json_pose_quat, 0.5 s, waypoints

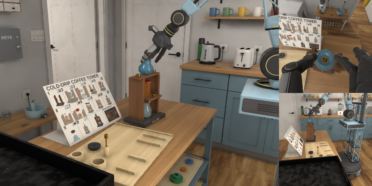R 688 18 1162, 63 1 -77, 2 -100 0, 53, tips 0 -39 176, 30 95 176, 0 37 178, -30 95 176. Camera 105 1268 1358, 43 -86 -28, -89 -45 1
{"arm": {"position": [0.688, 0.018, 1.162], "rotation": [0.002, -0.942, -0.011, -0.337], "gripper": 0.053, "thumb": [0.000, -0.039, 0.176], "index": [0.030, 0.095, 0.176], "middle": [0.000, 0.037, 0.178], "ring": [-0.030, 0.095, 0.176]}}

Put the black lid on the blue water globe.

{"arm": {"position": [0.688, 0.018, 1.186], "gripper": 0.066, "thumb": [0.000, -0.046, 0.176], "index": [0.030, 0.119, 0.161], "middle": [0.000, 0.043, 0.178], "ring": [-0.030, 0.118, 0.163]}}
